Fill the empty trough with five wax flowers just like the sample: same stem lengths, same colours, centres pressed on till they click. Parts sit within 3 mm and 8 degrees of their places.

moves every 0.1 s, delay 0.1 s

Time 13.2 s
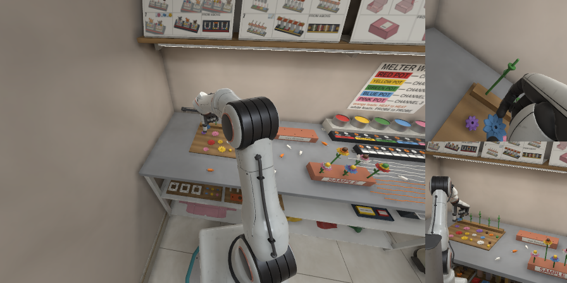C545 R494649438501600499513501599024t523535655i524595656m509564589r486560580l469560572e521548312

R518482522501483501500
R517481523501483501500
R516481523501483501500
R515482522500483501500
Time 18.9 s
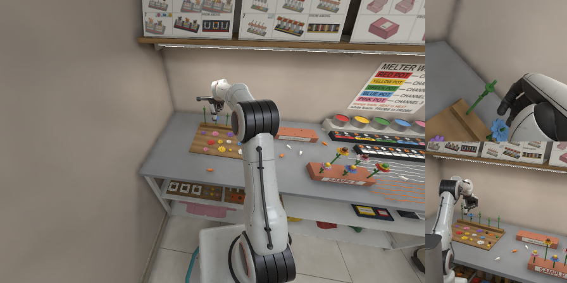C545 R501643452499600500493500600032t522529658i522603660m509562605r486557594l469556585e525554320

R487504488500518499500
R487503489500518499500
R486503489500518499500
R486504489500518499500
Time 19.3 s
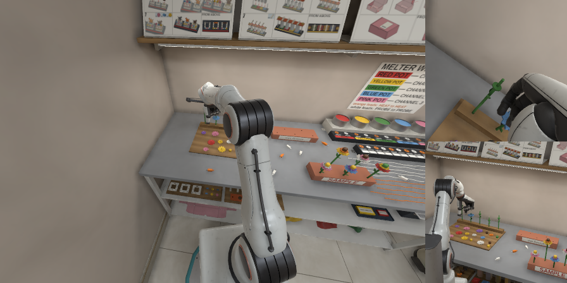C545 R496645448499600501521499598032t522529658i522603660m509562605r486557594l469556585e519553318

R487506488499518499500
R488507489499518499500
R489508489500518499500
R489509489500518499500
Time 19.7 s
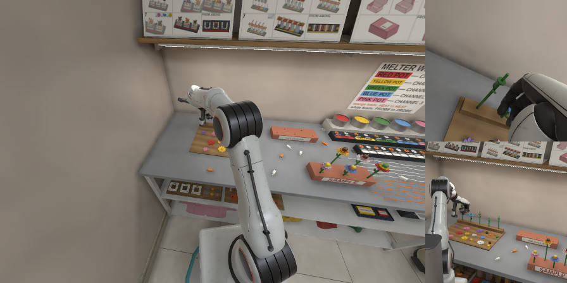C545 R489647443500600501550499587032t522529658i522603660m509562605r486557594l469556585e512555318

R491510489499518499500
R493512490499518499500
R495513493499518499500
R497513495499519500500
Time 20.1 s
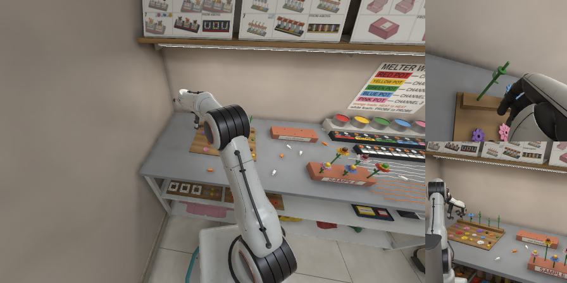C545 R486651440500600501569499572032t522529658i522603660m509562605r486557594l469556585e508559321

R499513497499519500500
R502513499499518500500
R505513503499517500500
R507513505499514500500
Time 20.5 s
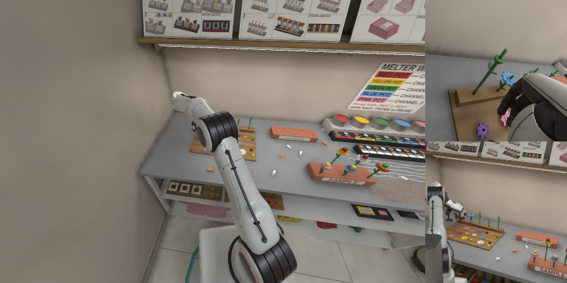C545 R485657439500600501587499550032t522529658i522603660m509562605r486557594l469556585e503568327

R505508503499508500500
hold
R501498499500500500500
hold
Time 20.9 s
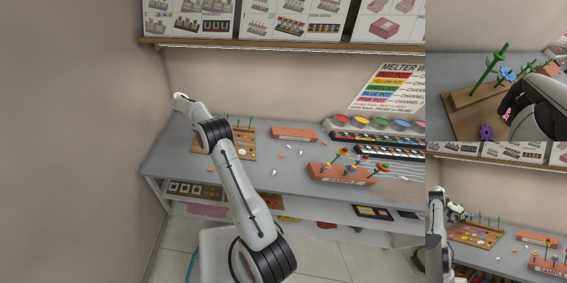C545 R487661440500600500593500538032t522529658i522603660m509562605r486557594l469556585e501575331

R501501499t501503497i501497497
R501506500t501506497i501495497
R501512500
R502515499t501503499i501496499
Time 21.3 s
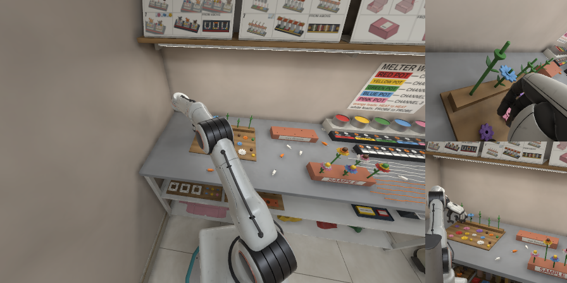C545 R487662440500600500593500538028t523532656i523601657m509562605r486557594l469556585e501575331

R502514499
R501512499
R500509499i500498500
R500505499t500502499i500496499m500500498r500500498l501500498
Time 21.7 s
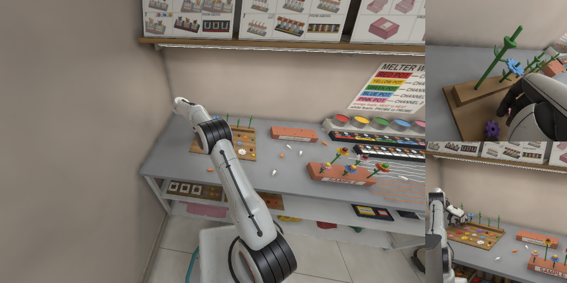C545 R487668440500600500593500538023t524535655i524597656m509562605r486557594l469556585e501577332

R501501499t500501500i500499500m500500501r500500499l501500500
Rt500501500i500501500m500500501r500500501
Rr500500501
Rt500503500i500497500
Rt501505500i500495500
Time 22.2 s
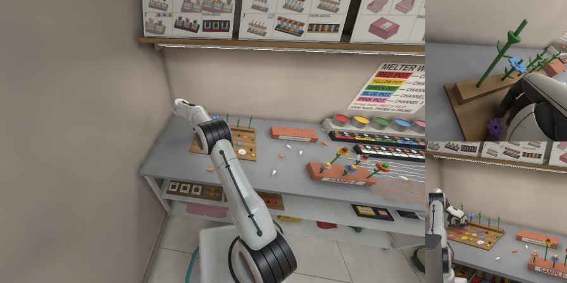C545 R487670440500600500593500538021t524536655i524596656m509562605r486557594l470556585e500578333

Rt501505500
Ri501495500
Rt500502500i500495500
Rt500502500i501495500
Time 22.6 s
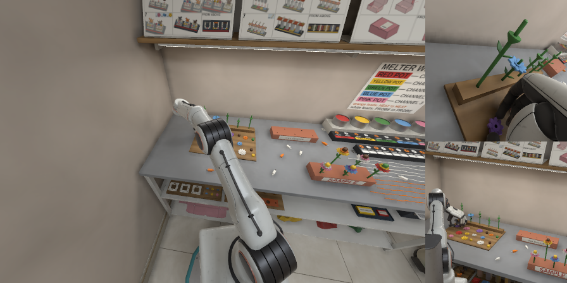C545 R487670440500600500593500538014t524541655i524591656m509562605r486557594l470556585e500578333

Rt500498500i500499500
Rt500501499i500498499m500500498r500500498l500500498
Rt500503498i500496498m500499495r500500496l501500496
Rr500500496
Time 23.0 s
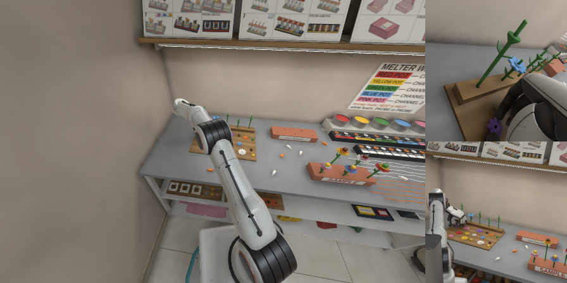C545 R487670440500600500593500538014t524541655i525589657m509562605r486557593l470556585e500578333

Rt501506498i501494498m500500495r500500496l501501496
Rm500500495r500500496l501501496
Rr500501496
Rm500500496r500501496l500501497
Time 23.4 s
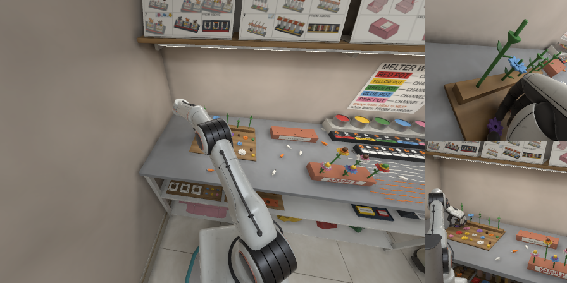C545 R487670440500600500593500538011t525542654i525587656m509561597r486557587l470557579e500578333

Rm500500496r500501496l500501497
R501497499t500505499m500500496r500501496l500501497
R500488497500498500500m500500496r500501496l500501497
R498480494500495500500
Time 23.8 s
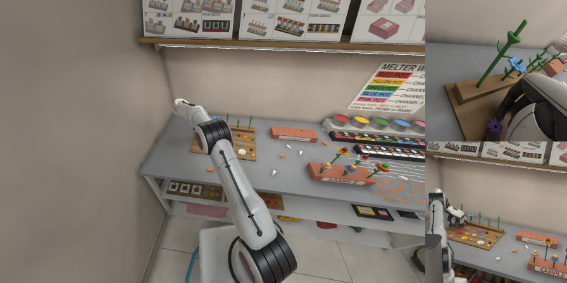C545 R487669440500600500592500538011t525542654i525588656m509561593r486558583l470558575e501576332

R495479492501490500500m500502498r499502498l500501498
R494484490501485500500
R497486493500483500500
R501485499500482500500m500501499r500502499
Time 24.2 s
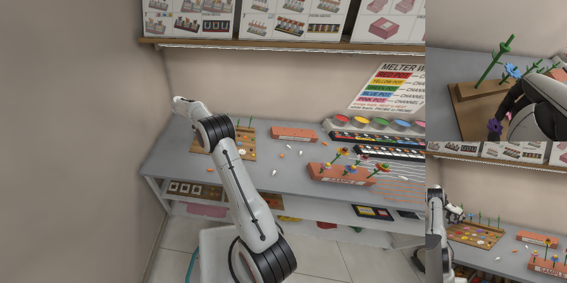C545 R484662437501600501584499554012t524542654i525588656m509563590r486560580l469559573e503566325

R505482506500482500500
R508480511500483500500
R511478514500483501500
R512479514500483501500
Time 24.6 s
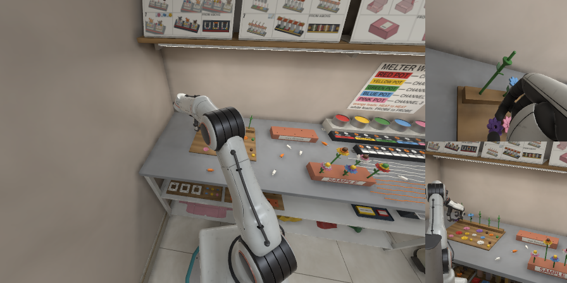C545 R486655440501600500569499572012t524542654i525587656m509564589r486561580l469559572e507561322

R513481512501482501500
R513484510501482501500
R514486509501483501500
R515487510500483501500
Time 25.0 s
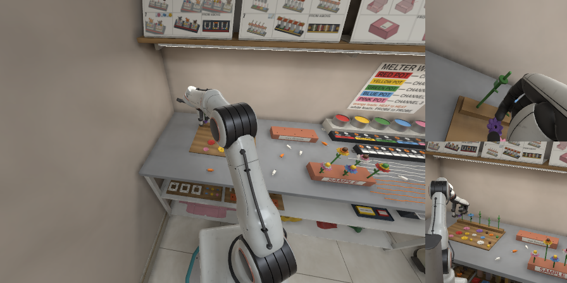C545 R491648445501600500547500588012t524542654i525587656m509564589r486561580l469559572e513556320

R517487511500483501500
R519488512500482501500
R519488513501482501500
R519488513501483501500
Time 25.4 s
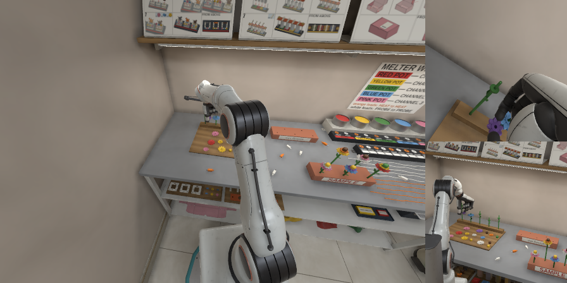C545 R497643450501600499522501598012t524542654i525587656m509564589r486561580l469559572e519554319

R519487513500483501500
R518489512500484502500
R515490510501486502500
R512492507501489501500
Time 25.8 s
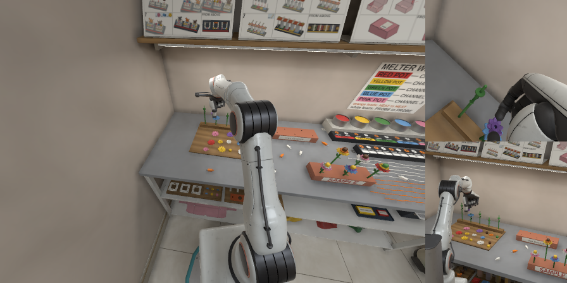C545 R505638455501600499496501600012t524542654i525587656m509564589r486561580l469559572e525555322

R508495505500492501500
R506498503500495501500
R504498502
R502497500501499501500
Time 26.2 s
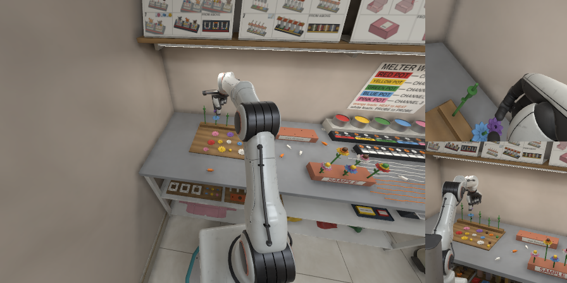C545 R509636458501600500483501598012t524542654i525587656m509564589r486561580l469559572e528557324

hold
R501499499500500500500
hold
hold
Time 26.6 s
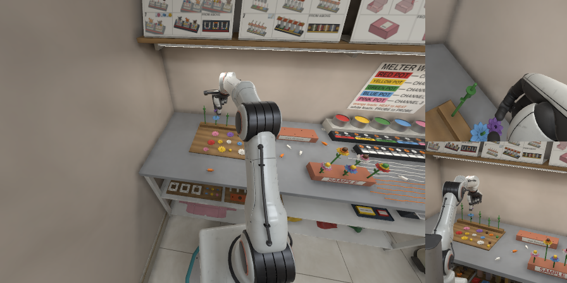C545 R509636458500600500482500598012t524542654i525587656m509564589r486561580l469559572e529557325

hold
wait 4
R500508499
R499516498
R499518498
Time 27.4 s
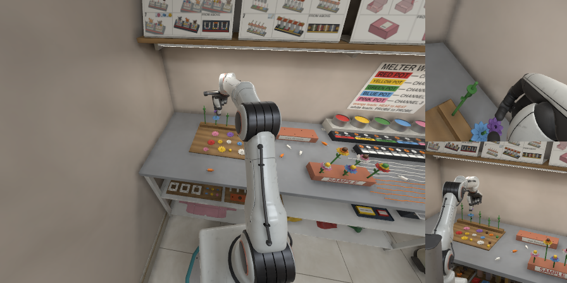C545 R509638458500600500482500598012t524542654i525587656m509564589r486561580l469559572e529557325

R500514498
R500511499
R500508499
R500504499
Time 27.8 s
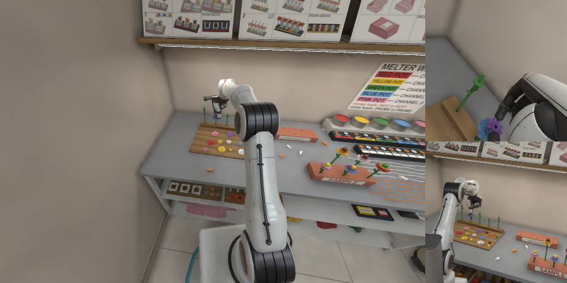C545 R509645458500600500482500598012t524542654i525587656m509564589r486561580l469559572e528559326

hold
hold
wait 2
R501503499
R501506499
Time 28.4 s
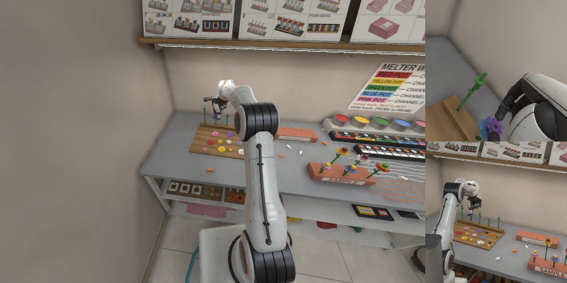C545 R508645458500600500482500598012t524542654i525587656m509564589r486561580l469559572e528559326

R501505499
hold
hold
hold
R500499499
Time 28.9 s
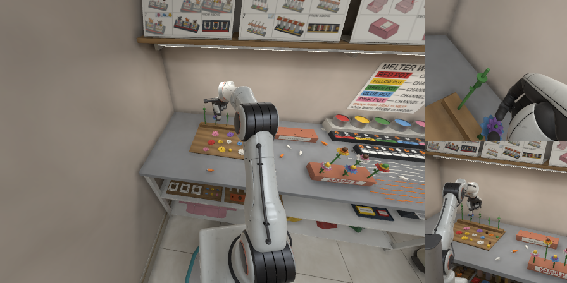C545 R509647458500600500482500598012t524542654i525587656m509564589r486561580l469559572e528559326

hold
hold
R500499499
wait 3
Rt501503499i501498499
Rt499500500i500499500
Rt500499500i500501500
Rt500498500i500502500
Rt500498500
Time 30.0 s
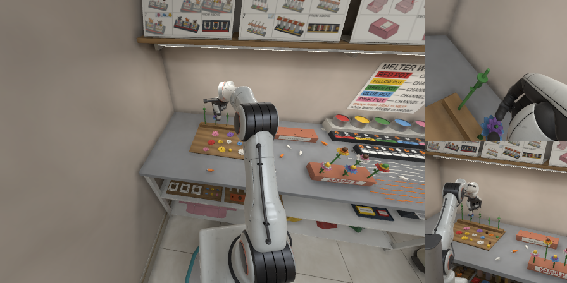C545 R508647458500600500482500598014t524541655i525589657m509564589r486561580l469559572e528559326

Rt500497500i500503500
Rt500495500i499507500m500499506r500497504l501498503
Rt500497500m500499508r500496505l501496505
Rm500499508r500497509l501497508
